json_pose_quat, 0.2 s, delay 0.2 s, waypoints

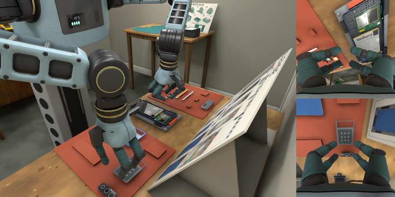R 427 -274 64, 0 0 -100, 97 -23 0, 39, tips 19 -28 131, 19 27 131, -19 27 131, -19 -28 131. L 398 57 46, -9 7 -99, -60 -80 0, 16, tips 19 16 109, 19 -16 109, -19 -16 109, -19 16 109. Base. Camera 625 -497 405, -41 76 -51, 88 47 -2
{"right": {"position": [0.427, -0.274, 0.064], "rotation": [0.001, -0.784, -0.621, 0.001], "gripper": 0.039, "thumb": [0.019, -0.028, 0.131], "index": [0.019, 0.027, 0.131], "middle": [-0.019, 0.027, 0.131], "ring": [-0.019, -0.028, 0.131]}, "left": {"position": [0.398, 0.057, 0.046], "rotation": [0.017, -0.946, 0.319, 0.054], "gripper": 0.016, "thumb": [0.019, 0.016, 0.109], "index": [0.019, -0.016, 0.109], "middle": [-0.019, -0.016, 0.109], "ring": [-0.019, 0.016, 0.109]}, "base": [0.000, 0.000, 0.000]}

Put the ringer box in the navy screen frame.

{"right": {"position": [0.427, -0.275, 0.064], "rotation": [0.000, -0.784, -0.621, 0.001], "gripper": 0.038, "index": [0.019, 0.028, 0.131], "middle": [-0.019, 0.028, 0.131]}, "left": {"position": [0.381, 0.167, 0.034], "rotation": [0.016, -0.752, 0.659, 0.021], "gripper": 0.017, "thumb": [0.019, 0.017, 0.109], "index": [0.019, -0.017, 0.109], "middle": [-0.019, -0.017, 0.109], "ring": [-0.019, 0.017, 0.109]}}
